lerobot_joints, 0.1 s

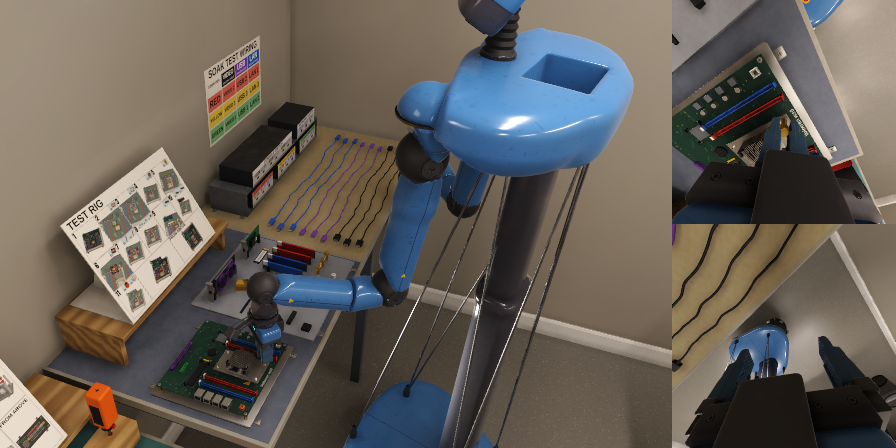R joints 35 0 114 0 -113 -18, 360 -411 96, 0 0 -100, -29 -96 0, 94. L joints 50 0 108 0 -108 -167, 305 483 65, 0 0 -100, -89 46 0, 13. Torso joints 831. Base. Camera -344 1247 1178, 42 -70 -58, -83 -55 5
{"right_j1.pos": 35.1, "right_j2.pos": -0.3, "right_j3.pos": 113.8, "right_j4.pos": 0.3, "right_j5.pos": -113.4, "right_j6.pos": -18.0, "right_grip.pos": 100, "left_j1.pos": 49.8, "left_j2.pos": -0.2, "left_j3.pos": 108.0, "left_j4.pos": 0.0, "left_j5.pos": -107.7, "left_j6.pos": -167.3, "left_grip.pos": 14, "t1.pos": 831.4, "forward.pos": 0.0, "left.pos": 0.0, "turn_left.pos": 0.0}

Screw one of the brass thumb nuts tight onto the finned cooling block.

{"right_j1.pos": 35.1, "right_j2.pos": -0.3, "right_j3.pos": 113.7, "right_j4.pos": 0.3, "right_j5.pos": -113.4, "right_j6.pos": -18.0, "right_grip.pos": 100, "left_j1.pos": 49.8, "left_j2.pos": -0.2, "left_j3.pos": 107.9, "left_j4.pos": 0.0, "left_j5.pos": -107.7, "left_j6.pos": -169.8, "left_grip.pos": 30, "t1.pos": 831.4, "forward.pos": 0.1, "left.pos": -0.1, "turn_left.pos": 0.0}
